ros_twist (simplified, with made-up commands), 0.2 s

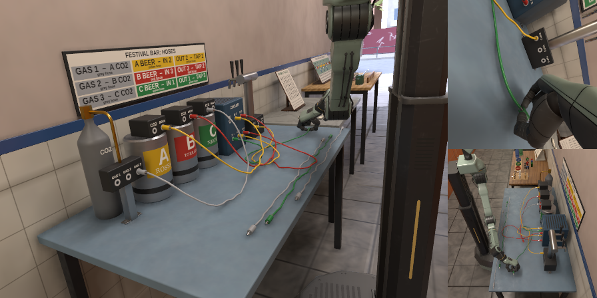R 240 -712 818, -3 -50 -86, 99 -11 3, 3, tips 22 40 128, 24 70 130, 8 55 75, -13 52 67. Base. Camera 130 1064 1309, 32 -90 -31, -95 -31 -9

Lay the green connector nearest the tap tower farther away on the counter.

twist: {linear: {x: 0.019, y: -0.059, z: -0.051}, angular: {x: -0.02, y: -0.02, z: 0.44}}
gripper: {position: 0.000}
thumb: {thumb_x: 0.005, thumb_y: 0.025, thumb_z: -0.014}
index: {index_x: 0.002, index_y: -0.020, index_z: -0.010}
middle: {middle_x: 0.000, middle_y: 0.000, middle_z: 0.000}
ring: {ring_x: 0.000, ring_y: 0.000, ring_z: 0.000}
cmd_vel: {linear: {x: 0.000, y: 0.000}, angular: {z: 0.00}}
